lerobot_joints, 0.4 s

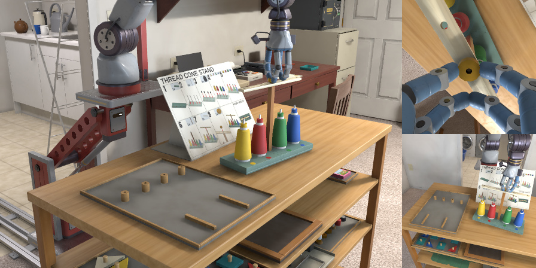R joints -15 35 88 0 57 -128, 801 158 277, 0 0 -100, -80 61 0, 18, tips 18 -17 146, 18 18 146, -18 5 142, -18 -5 142. Torso joints 535. Base. Camera 1521 -1093 564, -61 73 -32, 77 64 0
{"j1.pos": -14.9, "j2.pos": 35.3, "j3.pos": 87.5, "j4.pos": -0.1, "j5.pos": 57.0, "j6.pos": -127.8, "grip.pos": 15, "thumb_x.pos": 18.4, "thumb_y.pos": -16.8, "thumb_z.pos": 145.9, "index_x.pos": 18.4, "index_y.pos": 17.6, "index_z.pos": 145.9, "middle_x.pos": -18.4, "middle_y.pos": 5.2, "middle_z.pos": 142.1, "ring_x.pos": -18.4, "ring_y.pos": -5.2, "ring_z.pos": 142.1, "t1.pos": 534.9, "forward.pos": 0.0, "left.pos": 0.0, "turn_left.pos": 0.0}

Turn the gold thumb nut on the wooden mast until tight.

{"j1.pos": -13.4, "j2.pos": 35.7, "j3.pos": 86.5, "j4.pos": -0.2, "j5.pos": 57.7, "j6.pos": -74.9, "grip.pos": 3, "thumb_x.pos": 18.4, "thumb_y.pos": 5.4, "thumb_z.pos": 135.8, "index_x.pos": 18.4, "index_y.pos": -14.0, "index_z.pos": 130.0, "middle_x.pos": -18.4, "middle_y.pos": -12.2, "middle_z.pos": 131.9, "ring_x.pos": -18.4, "ring_y.pos": 12.3, "ring_z.pos": 131.9, "t1.pos": 534.9, "forward.pos": 0.1, "left.pos": 0.0, "turn_left.pos": 0.0}
